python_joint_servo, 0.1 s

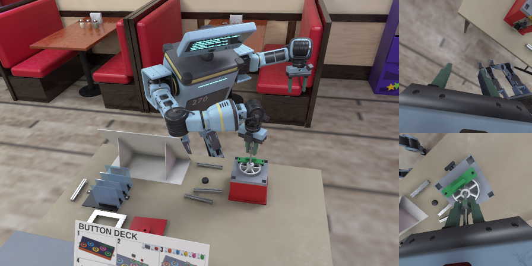R joints 116 16 -83 82 89 -96 -47, 539 -45 239, 0 1 -100, 92 40 0, 23. L joints 112 81 -58 126 104 -104 22, 378 370 344, 15 -8 -99, -42 -91 1, 62. Torso joints 415. Base. Camera 1315 -723 1074, -71 39 -58, 51 86 -5
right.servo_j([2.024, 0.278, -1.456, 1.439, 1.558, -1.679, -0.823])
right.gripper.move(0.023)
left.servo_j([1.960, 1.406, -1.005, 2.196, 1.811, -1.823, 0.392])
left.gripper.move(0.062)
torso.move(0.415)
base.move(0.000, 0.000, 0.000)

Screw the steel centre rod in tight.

right.servo_j([2.024, 0.282, -1.455, 1.438, 1.564, -1.682, -0.357])
right.gripper.move(0.000)
left.servo_j([1.960, 1.405, -1.005, 2.198, 1.811, -1.823, 0.394])
